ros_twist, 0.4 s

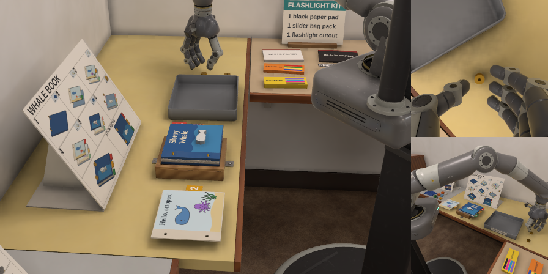R 780 32 54, 0 0 -100, 95 32 0, 31, tips 0 -28 176, 30 25 178, 0 26 178, -30 26 178. Base. Camera -636 1039 804, 69 -50 -52, -59 -81 -1

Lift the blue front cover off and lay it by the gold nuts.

twist: {linear: {x: -0.002, y: -0.001, z: 0.089}, angular: {x: 0.00, y: 0.00, z: 0.00}}
gripper: {position: 0.031}
thumb: {thumb_x: 0.000, thumb_y: 0.000, thumb_z: 0.000}
index: {index_x: 0.000, index_y: 0.000, index_z: 0.000}
middle: {middle_x: 0.000, middle_y: 0.000, middle_z: 0.000}
ring: {ring_x: 0.000, ring_y: 0.000, ring_z: 0.000}
cmd_vel: {linear: {x: 0.000, y: 0.000}, angular: {z: 0.000}}
